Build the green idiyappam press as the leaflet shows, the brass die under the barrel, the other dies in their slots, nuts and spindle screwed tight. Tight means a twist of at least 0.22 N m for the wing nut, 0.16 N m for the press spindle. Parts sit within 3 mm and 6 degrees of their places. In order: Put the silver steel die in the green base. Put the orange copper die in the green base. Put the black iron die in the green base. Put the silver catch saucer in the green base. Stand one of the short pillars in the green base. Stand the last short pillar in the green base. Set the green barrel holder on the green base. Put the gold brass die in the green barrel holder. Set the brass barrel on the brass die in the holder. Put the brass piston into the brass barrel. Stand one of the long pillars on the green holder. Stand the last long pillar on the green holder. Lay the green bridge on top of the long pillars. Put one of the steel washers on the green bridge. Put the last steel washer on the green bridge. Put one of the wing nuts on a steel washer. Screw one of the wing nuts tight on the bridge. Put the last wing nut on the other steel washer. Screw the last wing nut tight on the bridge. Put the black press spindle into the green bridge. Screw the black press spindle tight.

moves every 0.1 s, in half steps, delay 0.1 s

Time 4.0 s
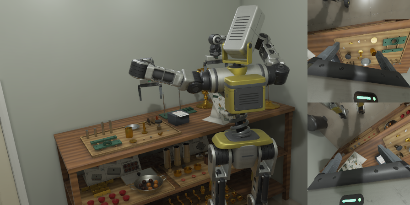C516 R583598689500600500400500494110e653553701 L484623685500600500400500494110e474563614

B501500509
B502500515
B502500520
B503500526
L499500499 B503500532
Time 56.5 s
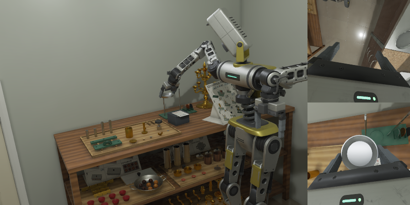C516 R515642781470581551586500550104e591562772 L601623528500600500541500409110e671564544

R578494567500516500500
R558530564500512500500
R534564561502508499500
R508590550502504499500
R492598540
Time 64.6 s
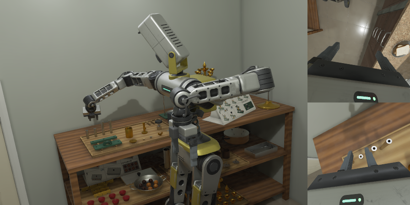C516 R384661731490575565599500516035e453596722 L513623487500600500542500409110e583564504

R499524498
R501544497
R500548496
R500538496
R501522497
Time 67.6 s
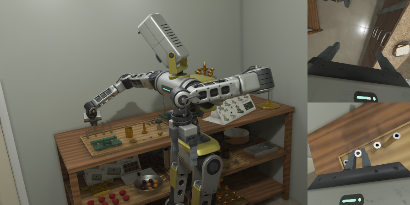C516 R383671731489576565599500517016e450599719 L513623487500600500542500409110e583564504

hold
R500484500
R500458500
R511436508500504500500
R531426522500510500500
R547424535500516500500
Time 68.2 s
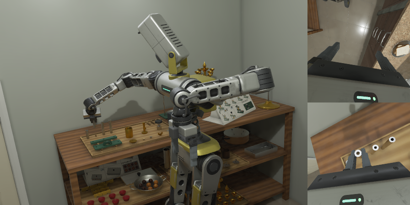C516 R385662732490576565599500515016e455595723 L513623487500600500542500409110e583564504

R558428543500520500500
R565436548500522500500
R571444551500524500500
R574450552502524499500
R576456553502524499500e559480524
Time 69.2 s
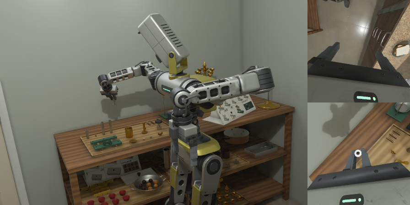C516 R423634759517576563597500474016e486583736 L513623487500600500542500409110e583564504

R543488532500514500500
R524500517
hold
hold
hold
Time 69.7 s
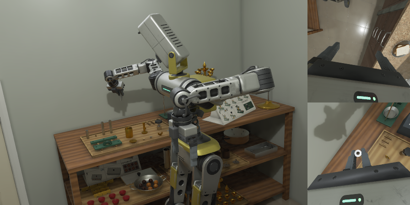C516 R431632765522576562594500466016e490581736 L513623487500600500542500409110e583564504

hold
B499500500
B495500500
B487500500
B477500500
B468500500
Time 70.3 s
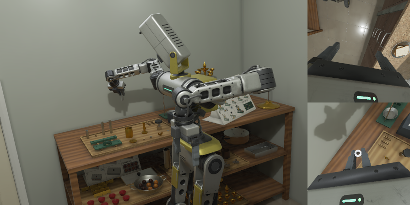C516 R435632767522575562594500466016e495581738 L517623489500600500542500409110e588564506

B459500500
B452500499
B445500499
B440500500
B435500500
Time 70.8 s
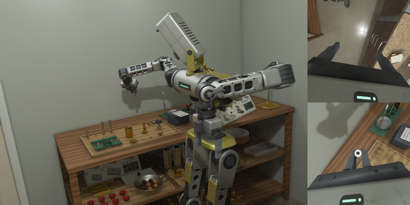C516 R460632778522576562594500466016e519581749 L542623500500600500542500409110e612564517

B432500500
B430500499
B429500499
B430500499
B432500500
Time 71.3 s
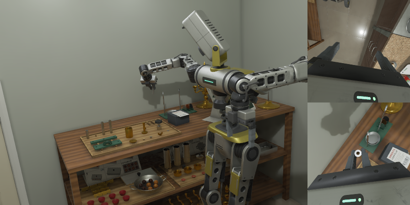C516 R494632794522576562594500466016e553581765 L575623516500600500542500409110e645564532

B435500500
B440500500
B445500500
B452500500
B460500499
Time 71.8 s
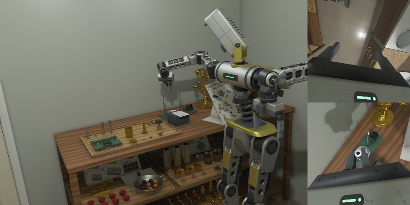C516 R523632807522576562594500466016e582581778 L604623529500600500542500409110e674564545

B468500499
B477500500
B486500500
hold
hold
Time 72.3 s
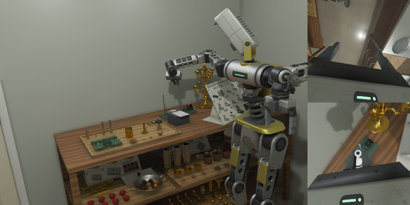C516 R533632812522576562594500466016e592581783 L614623533500600500541500409110e684564550

hold
hold
R503500501500502500500
hold
hold
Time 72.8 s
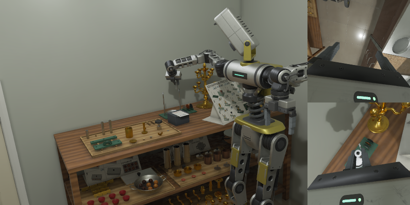C516 R532632812523576561594500465016e591582782 L613623533500600500541500409110e683564550

hold
R508498520
R519498542
R524498551
R519500546
R512504532
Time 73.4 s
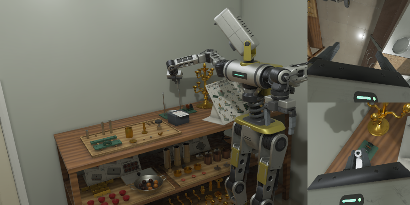C516 R536632820523576561594500465016e595580783 L613623533500600500541500409110e683564550

R505510513
R501512502
R500510500
R499510498
R499510498
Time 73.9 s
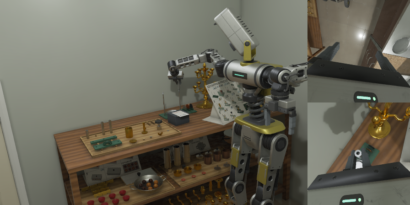C516 R537634823523575561594500465016e595580783 L613623533500600500541500409110e683564550

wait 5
R499498498
hold
hold
hold
R499508498
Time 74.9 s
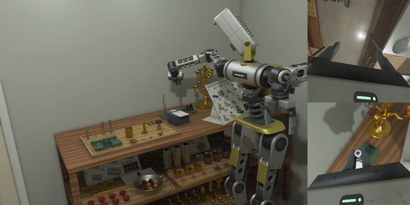C516 R537635823523575561594500465016e595580783 L613623533500600500541500409110e683564550

R500518500
R500540500
R500560500
R499576498e482514500
R499582498e478520500
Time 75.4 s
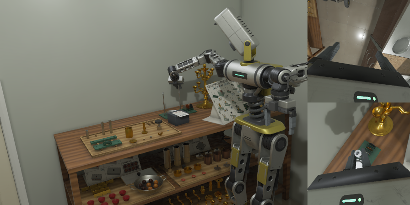C516 R537648823523575562594500465016e592582783 L613623533500600500541500409110e683564550

R499584498
R499586498
R499586498
R499584498
R499576498
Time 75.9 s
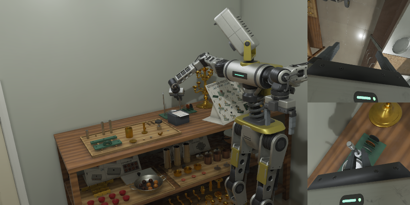C516 R537671823523575561594500465016e582586781 L613623533500600500541500409110e683564550

R499566498
R499546498
R499526498
R499510498
hold
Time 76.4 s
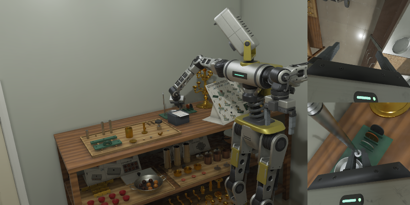C516 R537682823523575561594500465016e575589779 L613623533500600500541500409110e683564550

hold
R499500498500500500514
hold
hold
hold
R501496497
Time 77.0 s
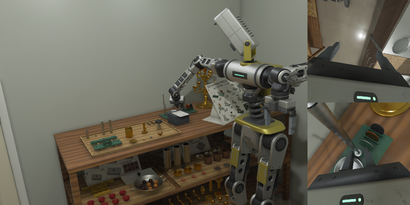C516 R537682823523576561594500465030e574589779 L613623533500600500541500409110e683564550

R494476480
R484452461
R474436446500496500500
R462434439500490500506e519498506
R441456443500478500500e497506499
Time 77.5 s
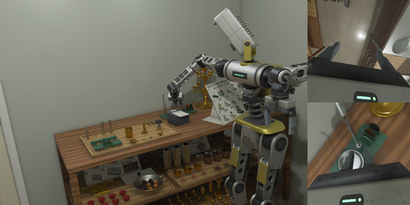C516 R532670812521576562595500468036e580587781 L613623533500600500541500409110e683564550

R422480450500468500500e474510493
R414492452502462499500e463512490
R413494453500460500500
R415494454500460500500
R415494454500460500500
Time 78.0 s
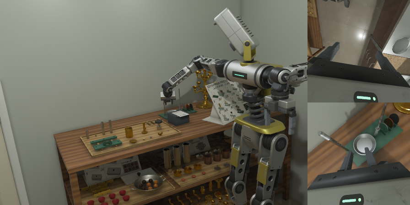C516 R510666799499576565600500501036e572590778 L613623533500600500541500409110e683564550

R414496452500460500500
R414496452500460500500
R417494453500460500500
R416494451500460500500
R414494452501462502500
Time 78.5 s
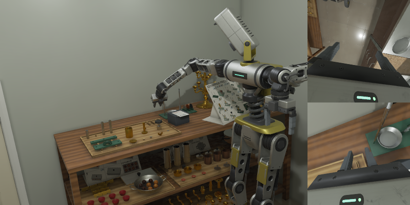C516 R487665786476576561593499537036e562592774 L613623533500600500541500409110e683564550

R414494450501460502500
R415494449498460501500
R417494448498460501500
R418494450500460500500e464506474
R417494448500460500500e462502470
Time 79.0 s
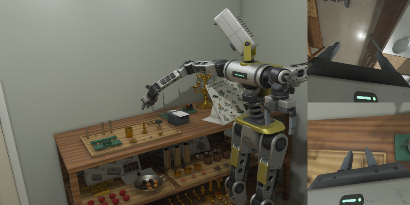C516 R465663773456576548573500568036e553595768 L613623533500600500541500409110e683564550

R417494448501462502500
R419494447501462502500
R422494448500460500500
R423494452498462501500
R437496461498470501500
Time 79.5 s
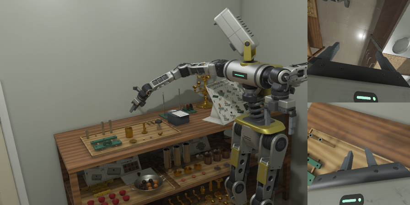C516 R443662759442576529545500589036e542597757 L613623533500600500541500409110e683564550

R456498471500478500500
R478498484501488502500
hold
R500500500
hold
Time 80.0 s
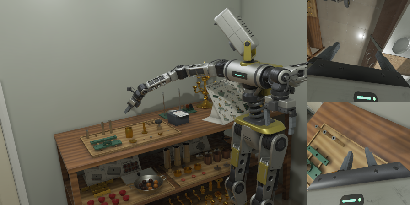C516 R437661755438575523535500594036e539599753 L613623533500600500541500409110e683564550

B501500500
B506500500
B517500500
B529500500
B540500500
B550500500
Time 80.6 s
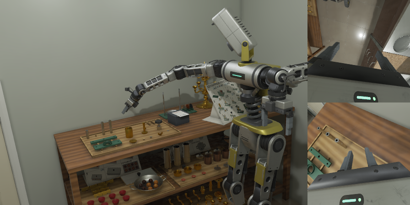C516 R429661752438575523535500593036e529599749 L606623530500600500541500409110e673564545

B558500500
B563500500
B565500500
B566500501
B564500501
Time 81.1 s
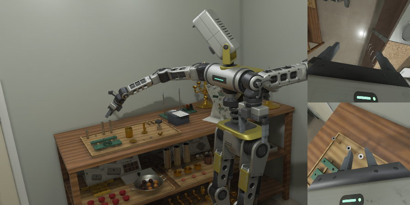C516 R400661738438575523535500593036e498599735 L576623516500600500541500409110e643564531

B560500500
B554500500
B546500500
B536500500
B524500500
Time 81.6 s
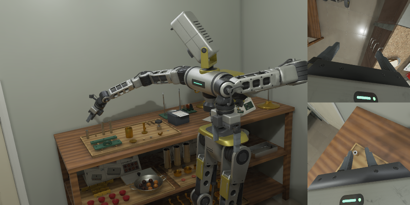C516 R373661726438575523535500594036e474599723 L549623504500600500542500409110e618564520

B512500500
hold
hold
hold
hold
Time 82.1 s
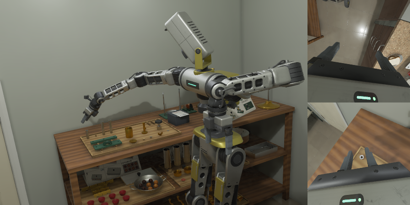C516 R369661724438575523535500594036e471599722 L546623502500600500542500409110e616564519

hold
hold
R500504500
R500524500
R503544501
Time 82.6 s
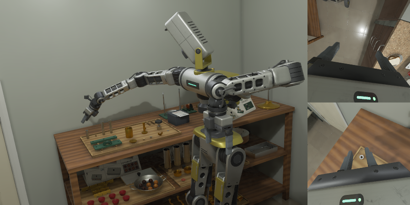C516 R369662724438575523535500594036e471599722 L546623502500600500542500409110e616564519

R503548501
R503540501
R502522499
hold
R500500500
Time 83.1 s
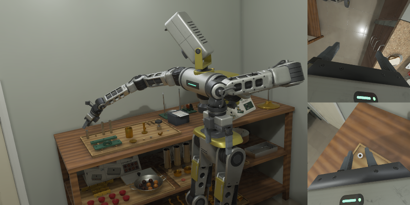C516 R369671724438575523535500594036e470603719 L546623502500600500542500409110e616564519

hold
R500504500
R499520498
R497538499
R497542499
R500534500
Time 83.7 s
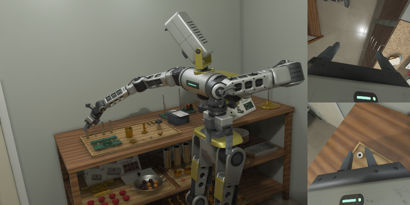C516 R369678724438575523535500594036e468606716 L545623502500600500542500409110e616564519

R501528502
R500524500
R500516500
hold
hold
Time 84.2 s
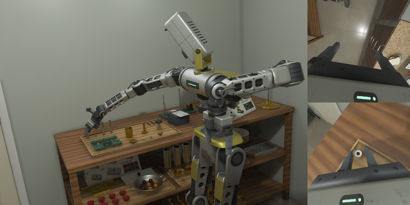C516 R369683724438575523535500594036e468610714 L545623502500600500542500409110e616564519

R500498500500500500472
hold
hold
hold
R500496500
R500474500
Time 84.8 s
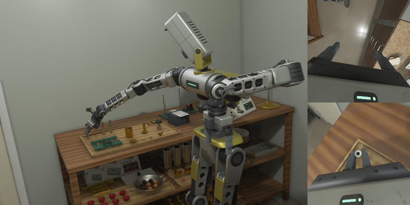C516 R369682724438575523535500594017e468609714 L545623502500600500542500409110e616564519

R500452500
R500446500
R500454500
R500474500
R500490500
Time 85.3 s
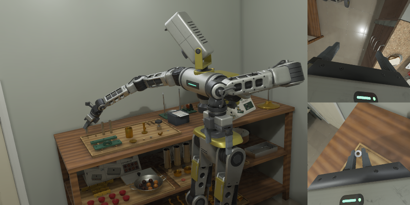C516 R369672724438575523535500593017e470603719 L546623502500600500542500409110e616564519

hold
hold
R500468500
R506438504500502500500
R533432521499514498500
R561444540499528498500
